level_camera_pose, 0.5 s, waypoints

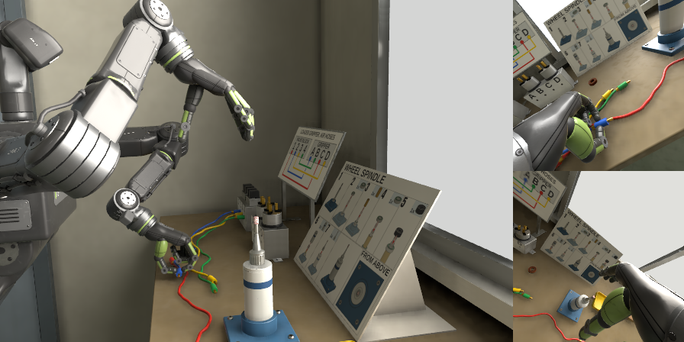R -79 50 786, 0 100 0, 98 0 20, 96, tips 15 -12 123, 21 106 124, 4 106 125, -13 107 122, -28 104 102. L -198 404 1008, 16 98 -13, -97 14 -17, 2, tips 18 -33 106, 20 -57 108, 6 -43 70, -10 -40 63, -21 -39 57. Base. Camera 418, 0 15 99, 100 3 0
R480513446500600500598500520096t500500500i500500500m500500500r500500500l500500500 L450601502516598487403514483002t500500500i500500500m500500500r500500500l500500500 B500500500

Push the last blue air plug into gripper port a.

L460585514517598489412510453000t500488494i501512493m500500494r500500495l500499496 B500500499
